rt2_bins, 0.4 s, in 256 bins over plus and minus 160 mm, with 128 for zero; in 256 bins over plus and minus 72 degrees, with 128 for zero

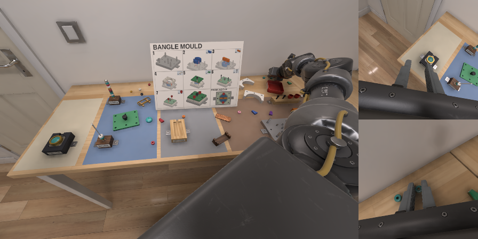R 413 -993 17, 48 -58 -66, -77 -64 0, 15. L 522 260 257, 69 0 -73, 0 -100 1, 30. Base. Head -35 48. Camera 114 -46 491, 54 -38 -75, -58 -82 0

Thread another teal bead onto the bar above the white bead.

0 127 128 128 128 128 128 255 128 128 128 128 128 128 186 128 128 128 128 128
